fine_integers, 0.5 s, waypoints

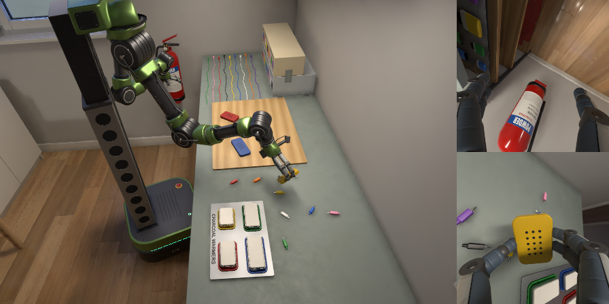R 493 -658 970, 28 -64 -72, -16 -77 62, 50, tips 0 -32 144, 12 35 146, -12 35 146. L 282 427 865, 33 34 -88, -94 6 -33, 126, tips 0 75 145, 12 -74 147, -12 -74 147. Base. Camera 21 -1331 1813, 25 70 -67, 92 -38 -6
49348,-65761,96955,24123,-787,4162,5034,0,-3217,14435,1152,3529,14630,-1151,3524,14626,28168,42683,86529,-18673,18683,112,12610,0,7519,14543,1152,-7409,14652,-1151,-7409,14653,0,0,0

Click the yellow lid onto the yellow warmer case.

33352,-70475,95940,22470,-15085,2339,3652,0,5,13243,1152,637,13833,-1151,636,13829,28172,42676,86531,-18676,18678,100,12610,0,7520,14542,1152,-7410,14652,-1151,-7410,14652,11,31,1
